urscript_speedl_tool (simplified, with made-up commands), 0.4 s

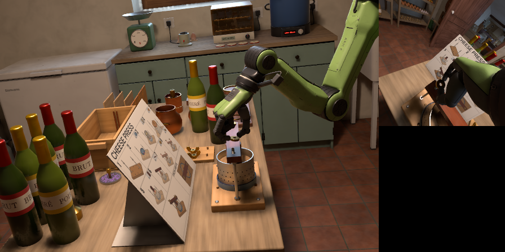R 64 439 969, 0 100 0, -93 0 -36, 10, tips 17 29 107, 18 63 108, 6 45 62, -10 43 56. Base. Camera 1408, -5 37 93, 99 12 0

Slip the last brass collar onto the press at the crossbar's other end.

speedl(in_tool([-0.007, 0.010, 0.025, 0.02, 0.05, 0.12]), a=5)
rq_move(255)
set_thumb([0.000, 0.000, 0.000])
set_index([0.000, 0.000, 0.000])
set_middle([0.000, 0.000, 0.000])
set_ring([0.000, 0.000, 0.000])
set_base([0.000, 0.000, 0.000])
